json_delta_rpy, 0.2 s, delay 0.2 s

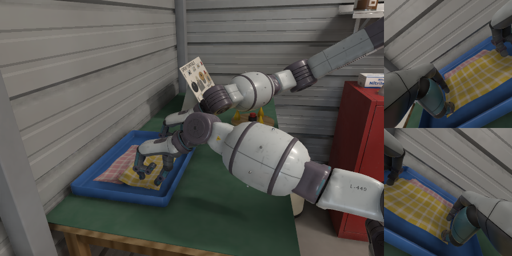R 894 14 852, 27 0 -96, 96 0 27, 15, tips 22 33 153, 23 84 155, 9 54 93. L 891 232 852, 27 1 -96, -96 -1 -27, 16, tips 21 -33 153, 23 -83 155, 9 -55 92. Base. Camera 594 848 1290, 23 -89 -38, -97 -24 -3

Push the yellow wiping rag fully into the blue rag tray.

{"right": {"position": {"x": 4.7, "y": 0.1, "z": 0.1}, "grip": 0.14}, "left": {"position": {"x": 5.6, "y": -0.4, "z": 1.5}, "grip": 0.14}}
